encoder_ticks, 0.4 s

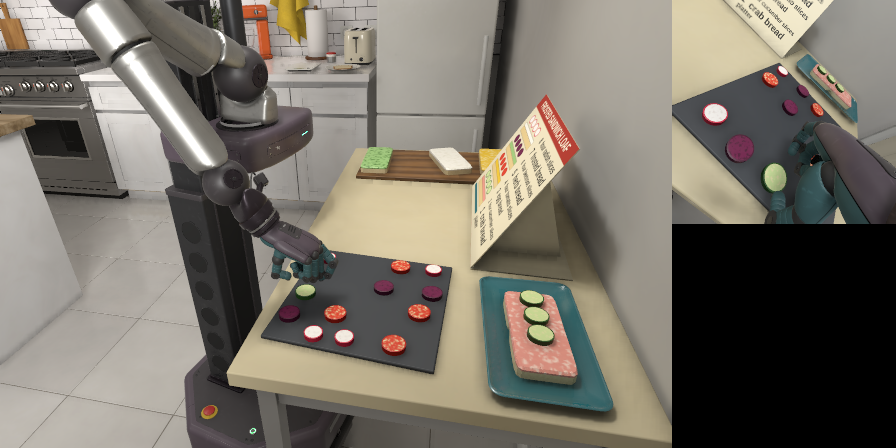R joints 96 60 38 123 36 8 -130, 315 -222 35, 0 0 -100, 94 34 0, 31, tips 16 15 107, 16 79 108, 6 43 74, -9 40 66, -21 39 59. Torso joints 767. Base. Camera 683 -800 522, -40 78 -47, 90 44 -4
3141,2729,2480,3444,2455,2138,574,31,16,15,107,16,79,108,6,43,74,-9,40,66,-21,39,59,767,0,0,2048

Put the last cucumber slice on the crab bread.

3146,2805,2474,3418,2430,2101,552,30,16,16,107,16,78,107,6,44,74,-9,40,66,-21,39,60,768,0,0,2048
